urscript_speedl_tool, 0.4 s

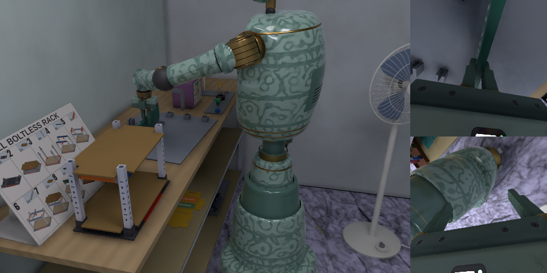R 390 967 1828, -24 87 -43, 43 49 76, 110. L -283 680 1637, 0 100 0, 98 0 -21, 12. Base. Camera 1566, -1 42 91, 100 2 0

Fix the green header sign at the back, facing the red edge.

speedl(in_tool([0.000, 0.000, 0.000, 0.00, 0.00, 0.00]), a=5) # right
rq_move(0) # right
speedl(in_tool([-0.099, 0.021, -0.146, 0.01, 0.00, -0.34]), a=5) # left
rq_move(254) # left
set_base([0.000, 0.000, 0.000])
